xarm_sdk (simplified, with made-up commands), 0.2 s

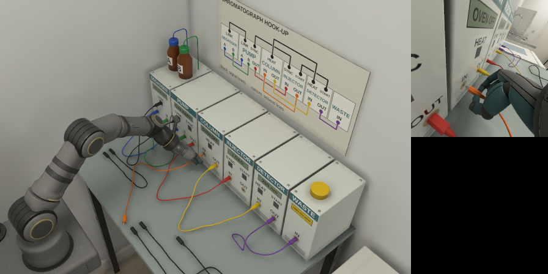R 630 21 51, 48 5 -88, 9 -100 0, 3, tips 16 28 90, 15 49 91, 6 38 53. Base. Camera 20 -854 1163, 44 59 -68, 79 -61 -1
arm.set_servo_cartesian([630.1, 21.4, 50.6, -179.8, -28.7, 5.3])
arm.set_gripper_position(27)
arm.move_thumb(16.1, 28.3, 90.4)
arm.move_index(15.2, 48.7, 91.5)
arm.move_middle(5.6, 38.2, 52.7)
base.move(0.0, 0.0, 0.0)

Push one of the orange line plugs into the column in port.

arm.set_servo_cartesian([634.6, 21.2, 50.7, -179.7, -28.7, 5.5])
arm.set_gripper_position(0)
arm.move_thumb(17.0, 34.7, 87.9)
arm.move_index(16.3, 43.2, 88.3)
arm.move_middle(5.6, 38.2, 52.6)
base.move(0.0, 0.1, 0.0)
